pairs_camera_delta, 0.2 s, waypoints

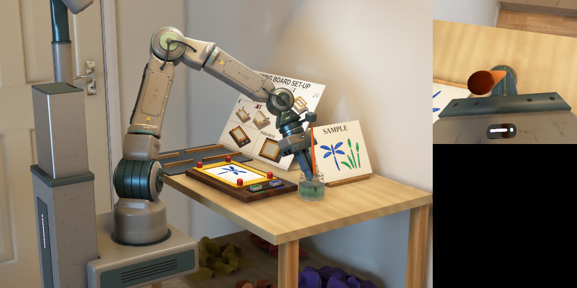R 264 86 1862, 37 92 -11, -69 20 -69, 6. Base. Camera 631, -1 -97 -25

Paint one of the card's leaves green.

position x=+4 y=-10 z=+3 rotation rx=-0.1 ry=+0.0 rz=+0.0 grip=-6 | base forward=+0 left=+0 turn_left=+0.0
